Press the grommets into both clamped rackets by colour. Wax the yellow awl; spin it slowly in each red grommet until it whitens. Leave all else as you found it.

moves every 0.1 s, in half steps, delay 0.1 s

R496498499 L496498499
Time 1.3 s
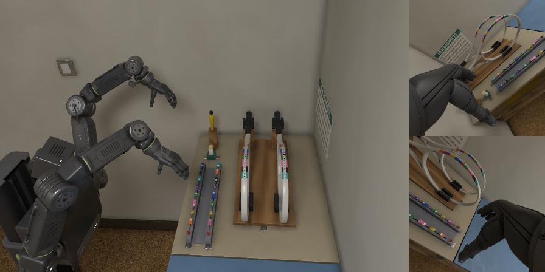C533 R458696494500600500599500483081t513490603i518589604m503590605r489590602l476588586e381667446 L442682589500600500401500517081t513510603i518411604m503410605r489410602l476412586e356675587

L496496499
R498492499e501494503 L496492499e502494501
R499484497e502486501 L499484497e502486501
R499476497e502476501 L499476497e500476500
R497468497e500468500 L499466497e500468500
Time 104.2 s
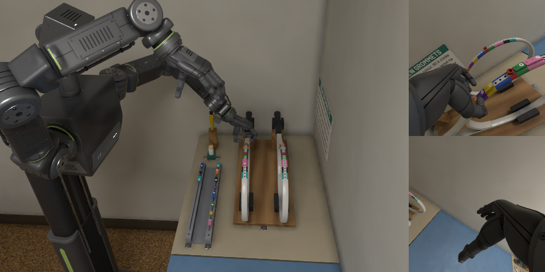C533 R491591432500600500598500478081t513490603i518589604m503590605r489590602l476588586e405567399 L525703540507598480401509508016t514481590i514441591m506463562r491466554l482467549e450639606

L388466533502502501500r500501501
L372504540504502499500l501500501
L372544542508502501500
L380578541510502502500
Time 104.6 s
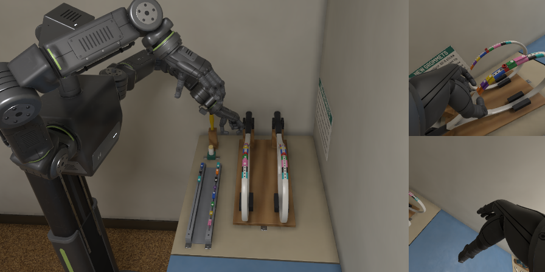C533 R490591432500600500598500478081t513490603i518589604m503590605r489590602l476588586e405567399 L510695545508598481401510509016t514481590i514441591m506463562r491466555l482467550e437635612

L393600535512504502500
L403614533514504503500
L412624530514504503500
L419630528514502503500
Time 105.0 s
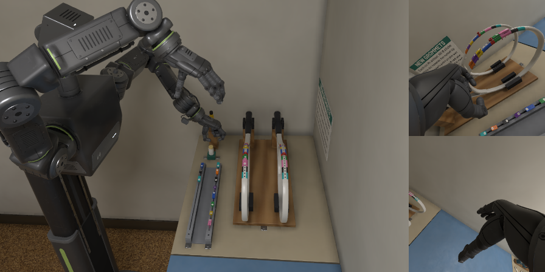C533 R491591432500600500598500478081t513490603i518589604m503590605r489590602l476588586e405567399 L493709552507599487401509511016t514481590i514441591m506463562r491467556l482467550e428633615

L427634524515502501500
L435638521513502500500
L443640517513502500500e557564472
L452642514510502502500e559572466
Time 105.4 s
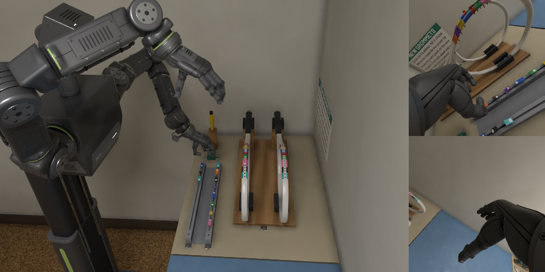C533 R491591432500600500598500478081t513490603i518589604m503590605r489590602l476588586e405567399 L483727556506600494401507512016t514481590i514441591m506463562r491467556l482467550e432639614

L462630510e556572463
L475608506
L484584503
L491562501
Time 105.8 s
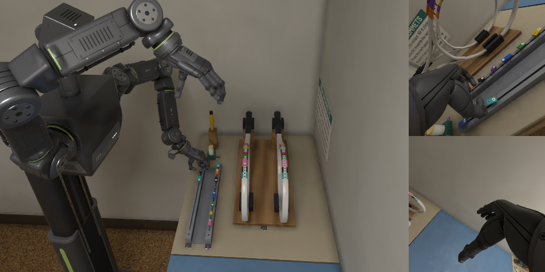C533 R491591432500600500598500478081t513490603i518589604m503590605r489590602l476588586e405567399 L476749559506600498401506513016t514481590i514441591m506463562r491467556l482467550e440650609

L496546501t501497500i500502500
L498534499i500503499r500500499l500500499
L498524499t500499500i500502500r500499500l500501500
L498516499i500501500
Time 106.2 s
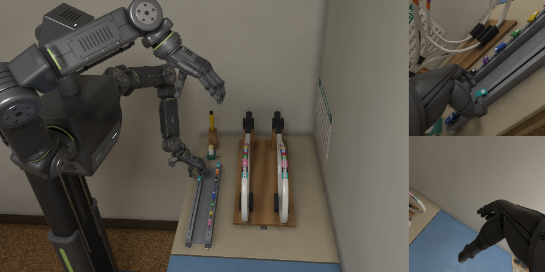C533 R491591432500600500598500478081t513490603i518589604m503590605r489590602l476588586e405567399 L475759559505600499401506513015t514479590i514442591m506463562r491467556l482467550e443656605

Lt500498499i500503499m500500499r500500499l500500499
Lt500500501i500501500m499500500r500501500l500499500
Lt500498500i500503500r500500499
Lt500499501i500500501r500500501l500500501
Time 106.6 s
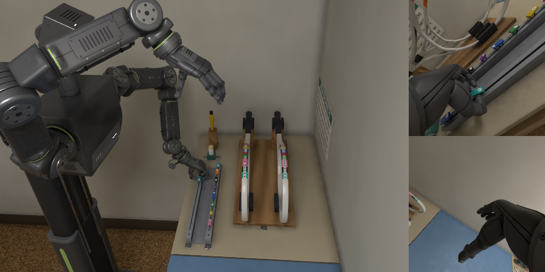C533 R491591432500600500598500478081t513490603i518589604m503590605r489590602l476588586e405567399 L475762559505600499401506513011t514478590i514444591m505463562r492467555l482467550e444657604

Lt500498500i500502500r500499500
Lt501500500i500499500r500500501
hold
Lt500501500
hold
L500500500
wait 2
L498498499
hold
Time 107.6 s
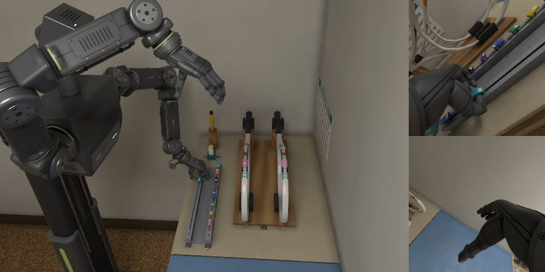C533 R491591432500600500598500478081t513490603i518589604m503590605r489590602l476588586e405567399 L475762559505600499401506513011t514477590i515444591m505463562r492466556l482467550e444657604

hold
Lt500495500i500505500
hold
Li500505500
Li500505500
Lt500499500i501505500
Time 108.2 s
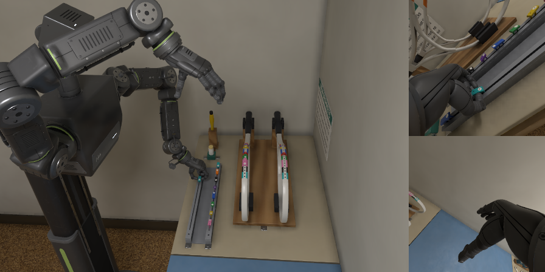C533 R491591432500600500598500478081t513490603i518589604m503590605r489590602l476588586e405567399 L475762559505600499401506513005t514473590i515448592m505463562r492466556l482467550e444657604

Lt500501500i500503500
Lt500500499i500502499r500500499l500500499
Lt501497497i501504497m501500498r500500497l501500498
L498496499t501496497m501500497
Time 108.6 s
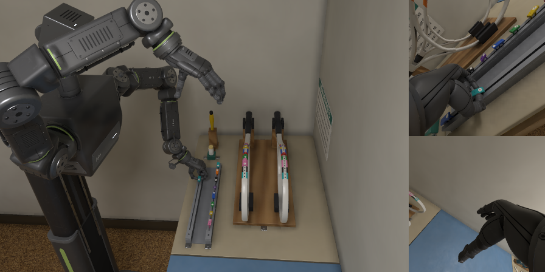C533 R491591432500600500598500478081t513490603i518589604m503590605r489590602l476588586e405567399 L475762559505600499401506513004t514474590i515451592m505463562r492466555l482467550e444657604

L498492499t501494498i501505498r500500497l501500498
L498484499m500500497l501500498
L498478499r500500498
L499464497i501505498m500500497r500500498l500500498
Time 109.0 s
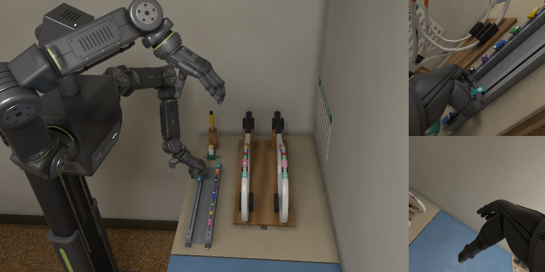C533 R491591432500600500598500478081t513490603i518589604m503590605r489590602l476588586e405567399 L475761559505600499401506513002t515472590i516452592m506463558r492466552l483467547e444657605

L502446494r500500498l500500498
L507418486496500501500
L516390474489500500500m500500498r500500498l500500498
L523370460482500502500
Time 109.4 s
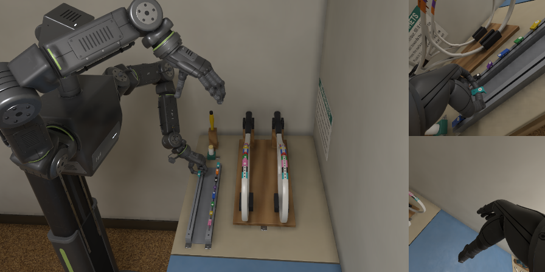C533 R491591432500600500598500478081t513490603i518589604m503590605r489590602l476588586e405567399 L476752558505600498401505513002t515472590i516452592m506463555r492467550l482467545e441652607

L531360450476502502500
L540358438471502502500m500499498r500499499l500499499
L544360431469502504500
L550366422471500502500
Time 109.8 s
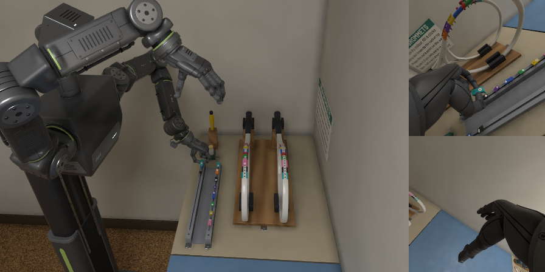C533 R491591432500600500598500478081t513490603i518589604m503590605r489590602l476588586e405567399 L481731550504599486401505512002t515472590i516452592m506462553r492466548l482466544e435641612

L554370416478500503500
L559378409r499499499l500499499
L562384401497502501500e572500471
L565394394507502498500
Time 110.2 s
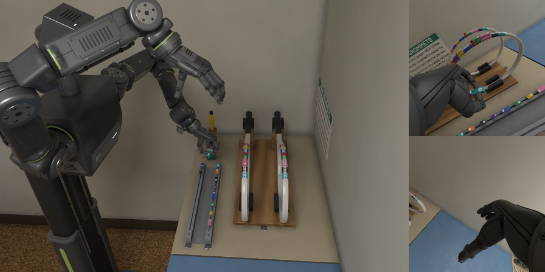C533 R491591432500600500598500478081t513490603i518589604m503590605r489590602l476588586e405567399 L490711537502597475401505511002t515472590i516452592m506462552r492465547l482465543e435638613

L571404388516502497500
L575418383525500496500
L583434377529500496500
L589460375529500496500
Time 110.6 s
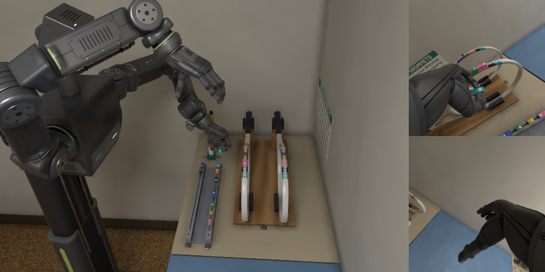C533 R491591432500600500598500478081t513490603i518589604m503590605r489590602l476588586e405567399 L502697520503599484401505513002t515472590i516452592m506462552r491465547l482465542e453639604

L593490379525500494500e623504356
L584520399520500497500e594506372
L566544430512500496500
L544548461508500496500
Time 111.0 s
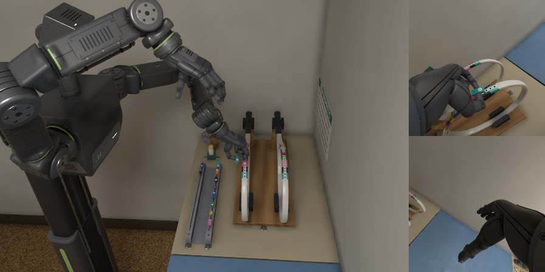C533 R491591432500600500598500478081t513490603i518589604m503590605r489590602l476588586e404567399 L516695502504600497401505513002t515472590i516452592m506462552r491465547l482465542e473639583

L523538485
L510522497
hold
hold
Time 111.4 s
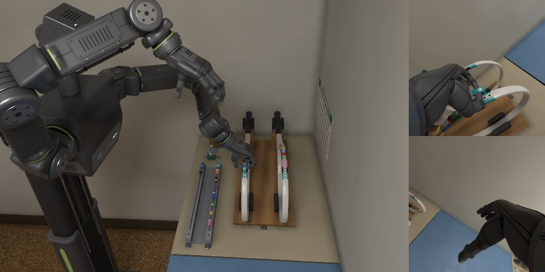C533 R490591432500600500598500478081t513490603i518589604m503590605r489590602l476588586e404567399 L521701499505600500401505514002t515472590i516452592m506462552r491465547l482465542e477641575

hold
hold
L497500501i501506497r500499500
L495504502498496495500
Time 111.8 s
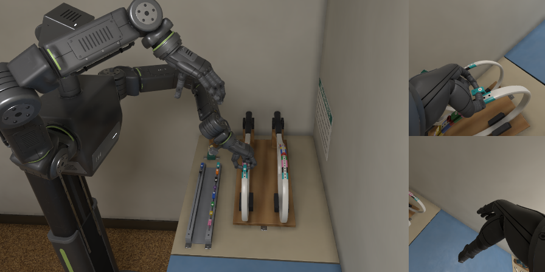C533 R491591432500600500598500478081t513490603i518589604m503590605r489590602l476588586e404567399 L521701499506600500401506514002t515472590i516452592m506462552r491465547l482465542e477642575

L495508502495492492500t501494498i501507496
L495512502
L496512501
L497512501
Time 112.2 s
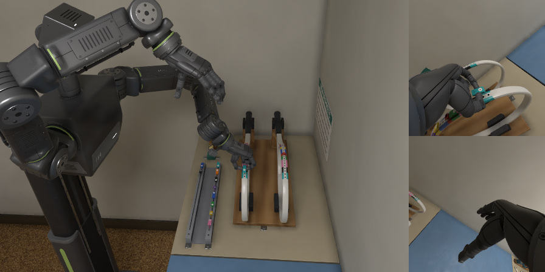C533 R491591432500600500598500478081t513490603i518589604m503590605r489590602l476588586e404567399 L521703499509600498401509510002t515472590i517453591m506462552r491464547l482465542e477643575

L498512499
L498514499
L497514501
L497514501
